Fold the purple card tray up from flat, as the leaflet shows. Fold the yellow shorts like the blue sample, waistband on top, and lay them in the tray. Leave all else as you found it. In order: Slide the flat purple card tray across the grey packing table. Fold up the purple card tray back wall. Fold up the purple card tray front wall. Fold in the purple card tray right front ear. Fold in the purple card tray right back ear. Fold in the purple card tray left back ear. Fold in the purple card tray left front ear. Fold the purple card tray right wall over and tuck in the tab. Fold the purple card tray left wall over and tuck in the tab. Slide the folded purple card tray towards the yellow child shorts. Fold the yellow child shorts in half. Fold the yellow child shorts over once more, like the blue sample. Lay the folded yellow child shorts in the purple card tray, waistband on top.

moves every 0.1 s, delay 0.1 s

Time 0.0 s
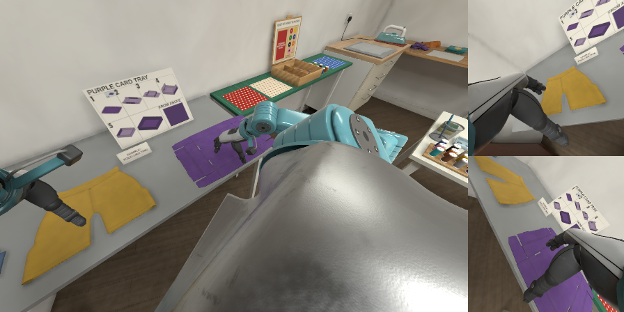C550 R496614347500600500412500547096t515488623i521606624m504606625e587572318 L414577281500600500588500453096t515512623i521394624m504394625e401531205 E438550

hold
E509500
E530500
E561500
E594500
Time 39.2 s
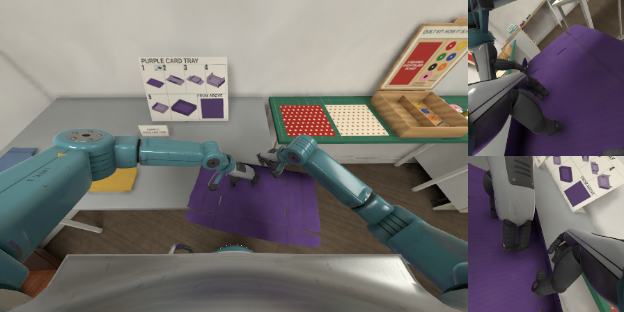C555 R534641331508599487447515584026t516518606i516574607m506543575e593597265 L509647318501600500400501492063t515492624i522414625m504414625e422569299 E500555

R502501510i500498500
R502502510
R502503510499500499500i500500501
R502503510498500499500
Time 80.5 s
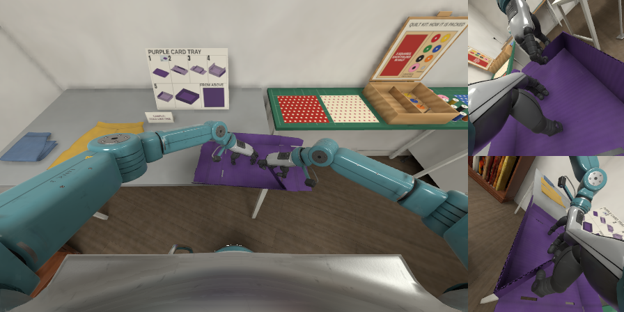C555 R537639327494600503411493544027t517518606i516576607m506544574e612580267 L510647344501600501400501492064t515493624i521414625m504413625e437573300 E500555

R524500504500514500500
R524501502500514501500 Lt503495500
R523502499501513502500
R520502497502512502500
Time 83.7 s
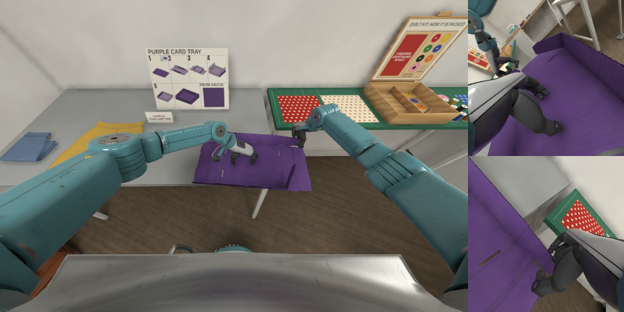C555 R574645370501597476495524597027t517518606i516576607m506543573e590578289 L510647344501600501400501492064t515493624i522414625m504414625e437573300 E500555

R498498483501504500500m500500502
R497497482502507500500 Lm500503500
R495496482502508500500m500500502
R493495482502508500500
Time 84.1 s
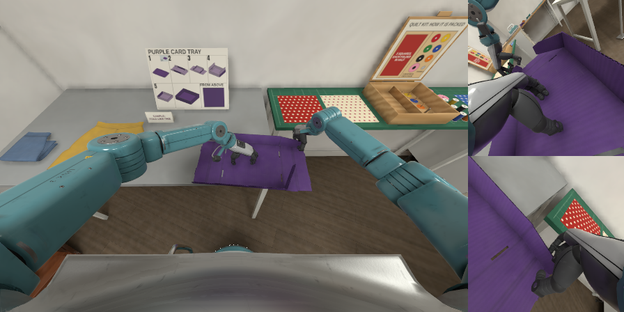C555 R572643363500598479502521598027t517518606i516576607m506543574e598581281 L510647344501600501400501492064t515493625i522414625m504414626e437573300 E500555

R490495483503509500500
R488495485503509500500 Lt503492500
R486494487503508500500e504503493
R484495489503508500500m500500499e501503495
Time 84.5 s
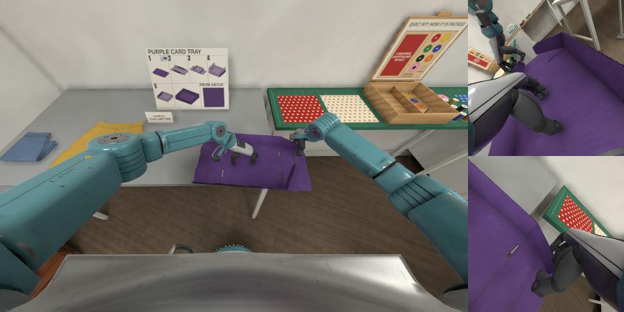C555 R568641357498599483513517598027t517518606i516576607m506543575e601583277 L510647344501600501400501492064t515493625i522414625m504414625e437572300 E500555

R482496490503507500500 Lt502492500
R480497492503507499500 Lm499503500
R480498494503506499500
R480499496502505499500
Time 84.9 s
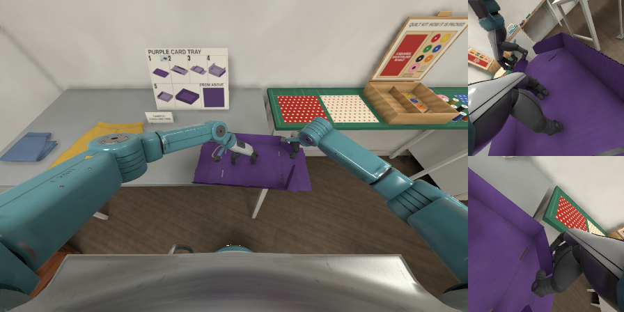C555 R560639352497599489525511596027t517518606i516576607m506543574e599586275 L510647344501600501400501492063t515492625i522414625m504414625e437573300 E500555

R480499499502504500500i500499500
R481500501501504500500 Lt503493499
R483501502500505499500
R484501503500505499500
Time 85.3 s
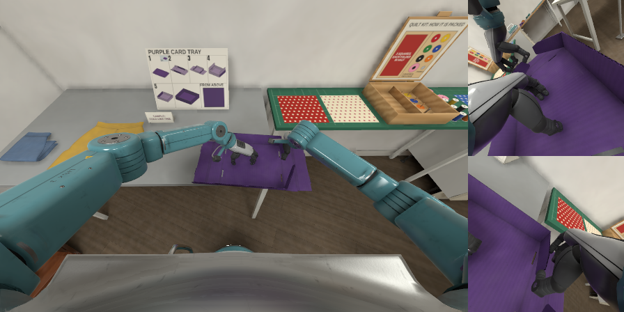C555 R552638352497600492531509595027t517518606i516576607m506543574e593589277 L510647344500600501400501492063t515492624i522414625m504414625e437573300 E500555

R486501504500504500500 Lm500502500
R488501504500503500500 Li499500500
R490502504500503500500
R491502504 Lt502493501m501502501
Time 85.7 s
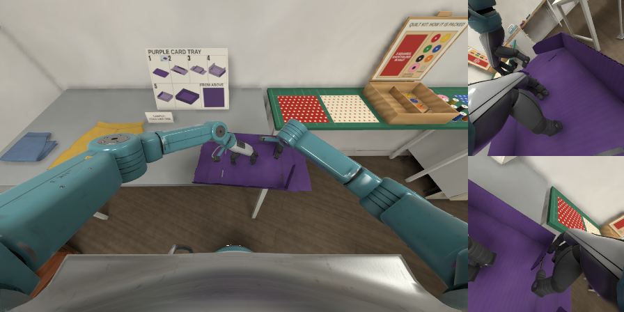C555 R547638353497600492537509593027t517518606i516576607m506543574e589590279 L510647344501600501400501492063t515492624i521414625m504414625e437573300 E500555

R493502504500502500500
R495502504 Lt502494501
hold
hold
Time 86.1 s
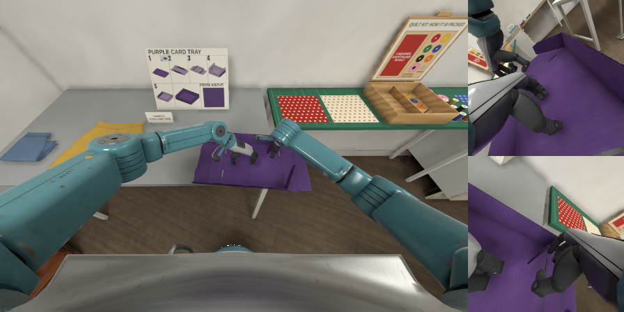C555 R544639354497600492539509591027t517518606i516576607m506543574e585590281 L510647344501600501400501492062t516491624i521414625m504414625e437573300 E500555

hold
R504500499500499500500
R509499496500498500500 Lt501495500
R514499495500496500500
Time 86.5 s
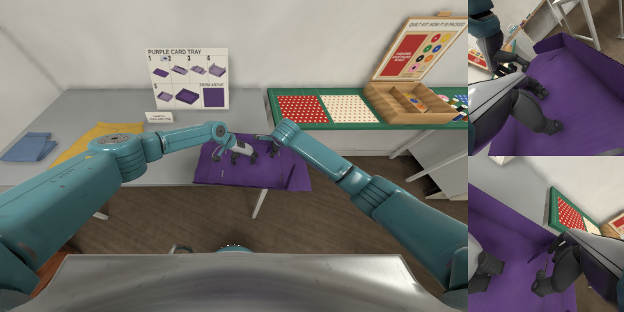C555 R545639354497600492539508592027t517518606i516575607m506543574e587590280 L510647344501600501400501492062t516491624i521414625m504414625e437573300 E500555

R518499495500494500500
R520500497500494500500e522493493
R522501498499494500500
R522501501498495501500 Lt500495501
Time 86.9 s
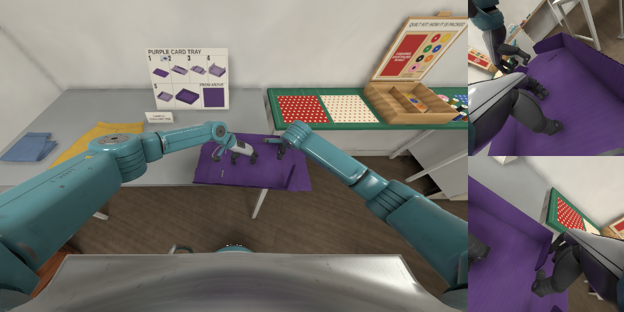C555 R552638352497600492531508595027t517518606i516575607m506543574e596588277 L510647344501600501400501492062t516492624i521414625m504414625e437573300 E500555

R521501502497495501500 L498509497m500501500
R518502504497495501500 L498503497t500496501
R515501505498496501500 L498497498
R509495504 L499490499
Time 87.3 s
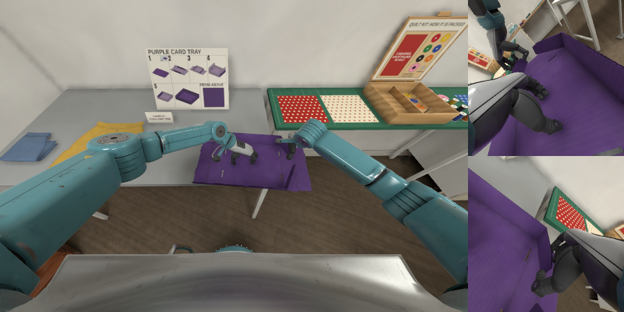C555 R560639352497599488524512596027t517518606i516575607m506543574e600585275 L509647343500600500400500492060t515489625i521414625m504415625e435572300 E500555

R505488501 L500485500t501501499m500499500
R502485500 L501484499t500504499
R502485501 L499485500500499500500
R502485501 L495486505500494500500
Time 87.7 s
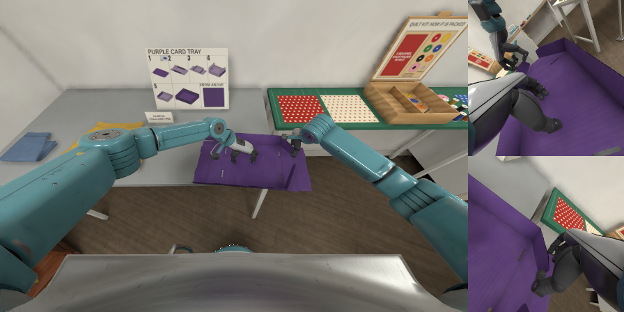C555 R562634353497599488523512597027t517518606i516575607m506543574e602583276 L510641343501600500400501492061t515490625i521414625m504414625e432569301 E500555

R501485501499499500500 L491488509500489500500
R497490499500494500500 L488488512500487500500e486486504
R492497497502488500500 L488489512500487500500e487486503
R488500496502485500500 L489488512500487500500e488487502
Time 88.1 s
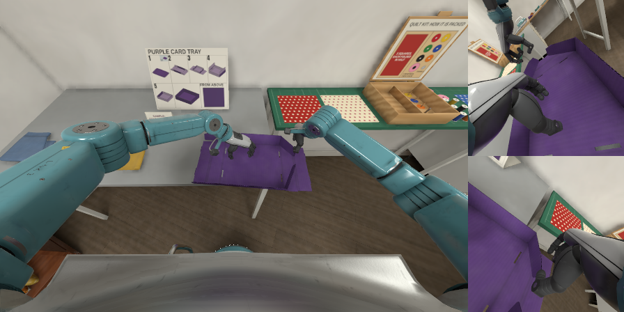C555 R562629353497599488517512598027t517518606i516575607m506543574e604581276 L505635347500600501403501476063t515492624i521414625m504414625e427563302 E500555

R487500496502484501500 L489489512500486500500e490488502
R488499497502484501500 L485494513499485500500e490490501
R488500497502484501500 L483498515499484500500
R488500496502485501500 L481501516499483501500
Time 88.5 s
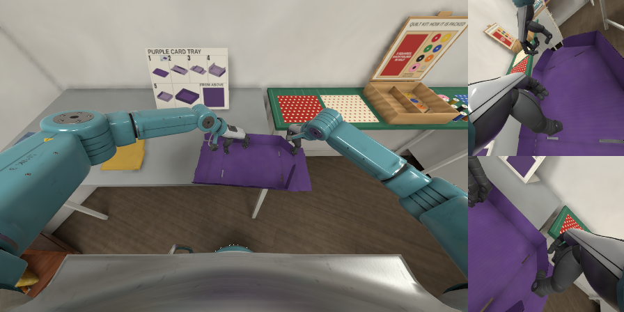C555 R557628352499600491494509599027t517518606i516575607m506543574e605581275 L500632352500600500410500456063t515492624i521414625m504414625e422559303 E500555

R488500496502485501500 L482500516500483501500
R488499496502484500500 L482500516500483500500
R488499497502484501500 L482501516499483500500
R488499497502485501500 L482501516499483501500
